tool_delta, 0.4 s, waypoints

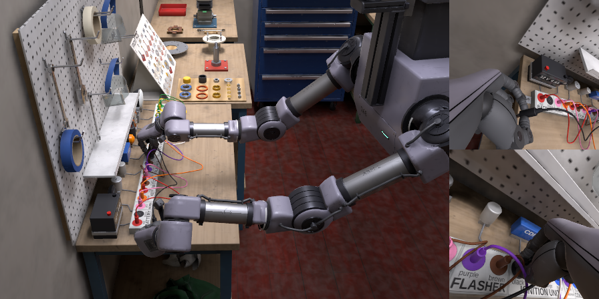R -267 955 1382, -1 99 12, -93 -5 35, 0, tips 13 40 124, 20 47 124, 5 60 128, -12 44 55, -28 40 50. L -182 881 931, 12 42 90, 85 -51 12, 1, tips 15 -34 108, 22 -56 109, 5 -45 63, -12 -43 56, -28 -40 51. Base. Camera 1000, 0 56 83, 100 0 0

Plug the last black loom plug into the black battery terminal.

R500495507501500500500t504516494i500495498m500485493r500500500l500500500 L499500500500500500499t501494498i500505497m500500500r500500500l500500500 B500500500
